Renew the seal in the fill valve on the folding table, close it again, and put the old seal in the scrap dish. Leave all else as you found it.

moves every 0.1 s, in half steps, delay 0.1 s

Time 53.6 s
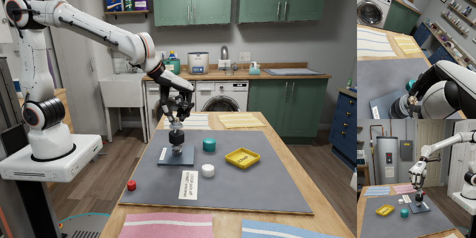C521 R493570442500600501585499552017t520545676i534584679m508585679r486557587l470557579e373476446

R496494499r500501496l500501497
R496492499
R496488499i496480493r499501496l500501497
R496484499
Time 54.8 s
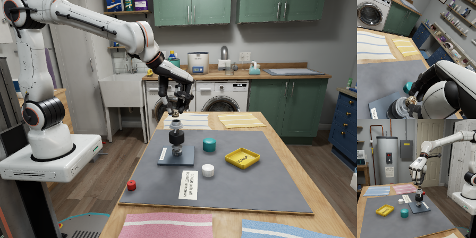C521 R493562441500600500585500552016t521545676i535584679m508581676r486560579l469559572e371476447

R510492498500498500500
R527488493m500490495r499501500
R557502487500496500500
R582520481500494500500
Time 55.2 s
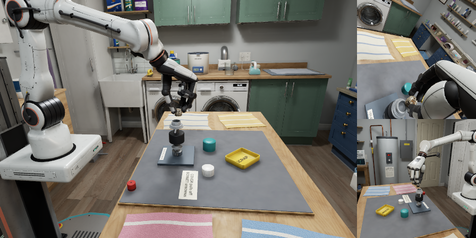C521 R497561440500600500585500553016t521545676i535584679m509581677r486561579l469559572e373476446

R596534478500494500500
R598540478500496498500
R598544478500496498500
R596542478500496498500
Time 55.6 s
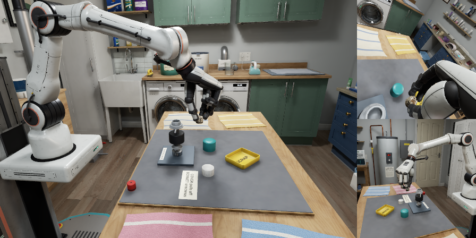C521 R518568436499600500582501557016t521545676i535584679m509581677r485561580l469559572e395482440

R594542479499496496500
R594542479499496496500
R592548479499494496500
R588556480501494496500
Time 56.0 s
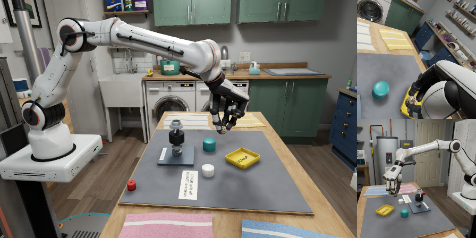C521 R540578432498600500580502560016t521545676i535584679m509581677r485561580l469559572e416495434

R574568482501496496500t506528491i495479492m499490496
R558574485499496496500
R535564491499496494500
R513544495
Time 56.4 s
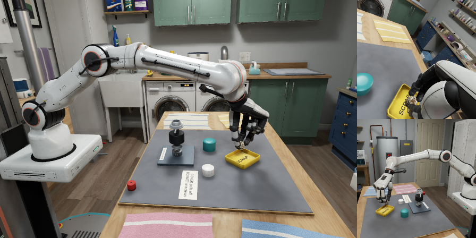C521 R555593429498600500578502563016t521545676i535584679m508581677r485561580l469559572e433515429

R502518498
hold
R498498498
hold
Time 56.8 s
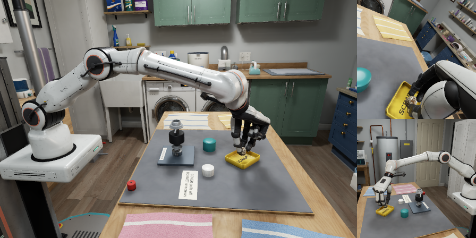C521 R556597428500600500577500563016t521545676i535584679m508581677r485561580l469559572e435517429

R498500500
R499508504
R500520510
R499528508
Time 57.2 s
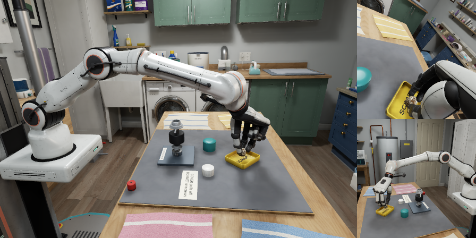C521 R556599429500600500577500563016t521545676i535584679m508581677r485561580l469559572e435517429

R499528504t505529490i494478491m500492496
R498520502
R498512502
hold
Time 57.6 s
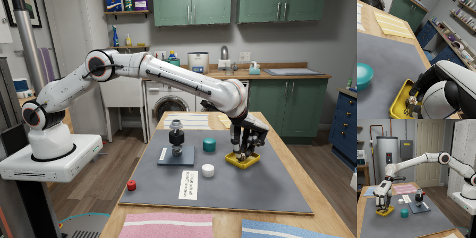C521 R556604430500600500577500563016t521545676i534584679m508581676r485561580l469559572e436519429

hold
Rt504522493i497483494m500494498
R498502498t501508498i499494498m500498499
Rt500499500i500501500m500501500
Rt500499500
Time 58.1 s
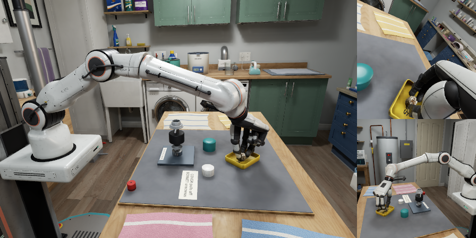C521 R556605430500600500577500563017t521544676i534585679m508581676r485561580l469559572e436519429

R498500500t500499500i499502500m500502500
R498496500t500498500i499502500m500503500
R498486500t500495499i499507499m500508500r500499502l500499502
R498476500t500489500i500514499m500516501r500500505
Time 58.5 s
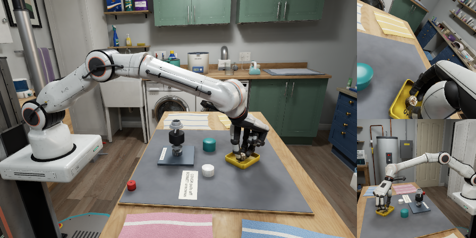C521 R556604430500600500577500563023t521541676i533588679m508584676r485561580l469559572e436519429

R491468498t500486500i500516499m501518501r500498505l500499506
R480464493500502500500t500484501i501517500m501519501r501495506l502496506
R454460482500504500500t500483501i500515500m501517501r501496506l502498508
R424462471500506500500t500486501i500513500m500514501r500498505
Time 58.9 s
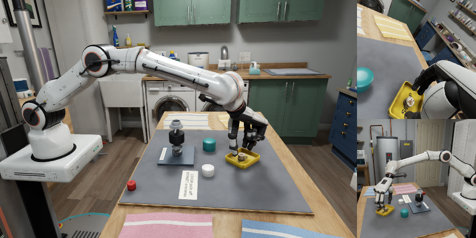C521 R555599429500600500578500563054t521528676i533604678m509603677r486558585l469557577e434515430

R406472463500508500500t500493500m500509500r500500503l500501504
R399488462500506502500r500500503l500500503
R397498462501506504500
R395500462501506504500r500501502
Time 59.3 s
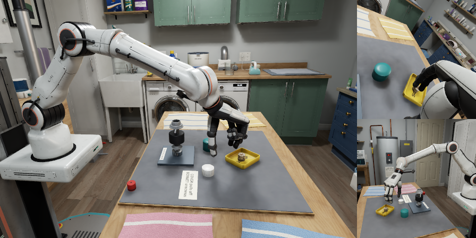C521 R533593421501600500581499558080t521516677i533617678m509617678r486556592l469556584e418498429

R395500460500504502500r500501502
R397500460500504502500
R397500462499506504500
R397500462499506504500
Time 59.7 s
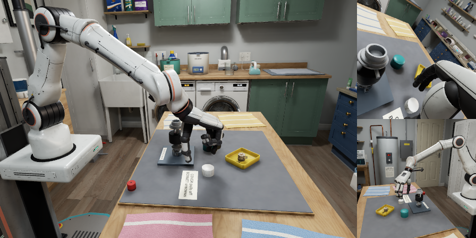C521 R511594412502600500584498555080t521515677i533617678m509617678r486557594l469556585e403488430

R397500460501504504500
R397500460501504504500
R397500462501506504500
R397500462498506502500
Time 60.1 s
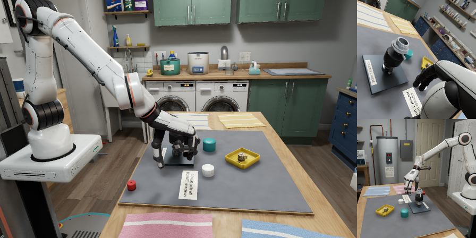C521 R489594404501600500586499551080t521515677i533617678m509617678r486557594l469556585e389481432

R397502460498504502500
R397504462501504504500
R402510463501506504500
R408516464499506504500
